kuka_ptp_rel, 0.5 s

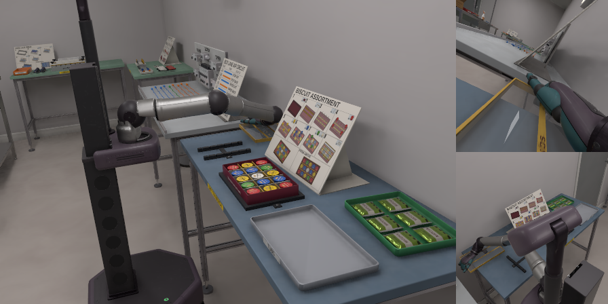R joints 14 87 55 43 6 70 -90, 649 224 806, -21 41 -89, 4 91 41, 0, tips 64 96 80, 23 50 70, 5 50 67, -12 47 64, -30 55 82. Torso joints 630. Base. Camera -19 -1748 1460, 25 91 -34, 96 -29 -7

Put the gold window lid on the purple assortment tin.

PTP_REL {A1 0.49, A2 -2.55, A3 -0.13, A4 1.77, A5 -0.01, A6 -0.11, A7 1.60}
SET_thumb({thumb_x -3.8, thumb_y 1.9, thumb_z -1.4})
SET_index({index_x 0.1, index_y 0.0, index_z -2.8})
SET_middle({middle_x 0.0, middle_y 0.1, middle_z -2.8})
SET_ring({ring_x 0.0, ring_y 0.1, ring_z -3.3})
SET_little({little_x -0.2, little_y -0.7, little_z -0.9})
